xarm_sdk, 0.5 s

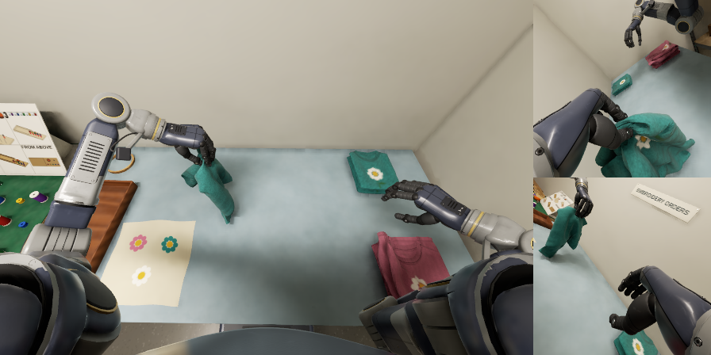R 340 -337 263, 39 32 -86, 67 55 50, 44, tips 15 17 124, 21 76 125, 4 76 125, -13 76 122, -28 78 109. L 470 174 293, 3 -26 -96, -8 96 -26, 5, tips 17 -31 125, 22 -51 126, 8 -51 126, -12 -48 122, -28 -48 109. Base. Head 0 55. Camera 105 0 734, 57 0 -82, 0 -100 0
right.set_servo_cartesian([339.9, -337.1, 262.8, 149.8, -0.3, 129.6])
right.set_gripper_position(391)
right.move_thumb(14.9, 17.1, 124.1)
right.move_index(21.0, 76.4, 125.3)
right.move_middle(3.5, 76.0, 124.9)
right.move_ring(-12.9, 76.5, 121.9)
right.move_little(-27.9, 78.3, 108.8)
left.set_servo_cartesian([469.5, 174.2, 292.7, -164.7, 0.2, -175.1])
left.set_gripper_position(43)
left.move_thumb(17.1, -31.2, 125.1)
left.move_index(22.4, -50.7, 125.8)
left.move_middle(7.5, -51.4, 126.3)
left.move_ring(-12.4, -48.5, 122.1)
left.move_little(-27.6, -48.5, 108.7)
base.move(0.0, 0.0, 0.0)
head.move(0.0, 55.0)

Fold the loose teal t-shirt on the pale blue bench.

right.set_servo_cartesian([339.9, -337.2, 262.7, 149.7, -0.3, 129.6])
right.move_thumb(15.0, 16.8, 124.1)
right.move_index(20.9, 76.7, 125.3)
right.move_middle(3.5, 76.0, 124.8)
right.move_ring(-12.9, 76.6, 121.9)
right.move_little(-27.8, 78.5, 108.8)
left.set_servo_cartesian([462.2, 126.4, 239.0, -170.9, -0.1, -175.1])
left.set_gripper_position(0)
left.move_thumb(19.0, -68.3, 108.9)
left.move_index(18.2, -29.4, 115.6)
left.move_middle(4.8, -40.7, 120.6)
left.move_ring(-12.1, -47.2, 121.3)
left.move_little(-27.5, -48.4, 108.7)
base.move(0.0, -0.2, 0.0)
